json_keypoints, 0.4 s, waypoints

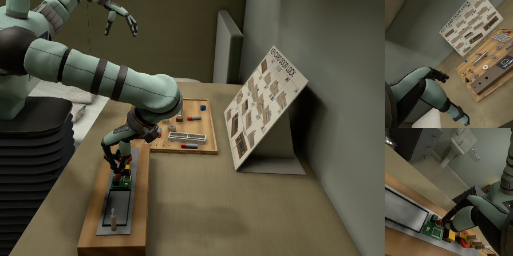R 410 -514 903, 1 0 -100, -96 29 -1, 0, tips 12 34 104, 14 42 105, 6 37 59. L 382 132 1084, 0 0 -100, -100 0 0, 81, tips 13 10 103, 18 -89 104, 3 -90 105. Base. Camera 474 -1218 1327, 13 90 -41, 99 -12 5
{"right": {"points": [409.5, -513.5, 1022.6, 419.7, -516.8, 902.7, 400.6, -510.9, 902.6], "thumb": [11.9, 34.3, 104.2], "index": [14.4, 41.8, 105.1], "middle": [5.6, 36.6, 59.4]}, "left": {"points": [381.9, 131.9, 1204.4, 332.2, 132.0, 1084.2, 432.8, 132.0, 1084.7], "thumb": [12.7, 10.3, 103.3], "index": [17.8, -89.0, 104.3], "middle": [3.4, -89.5, 105.3]}, "base": [0.0, 0.0, 0.000]}

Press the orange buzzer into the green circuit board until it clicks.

{"right": {"points": [410.1, -513.3, 1008.4, 420.1, -516.6, 888.5, 401.0, -510.8, 888.4], "thumb": [14.1, 45.2, 100.3], "index": [16.5, 29.5, 99.7], "middle": [5.6, 36.6, 57.7]}, "left": {"points": [382.5, 132.7, 1204.0, 332.7, 132.8, 1083.8, 433.3, 132.7, 1084.2]}, "base": [0.0, 0.1, 0.000]}
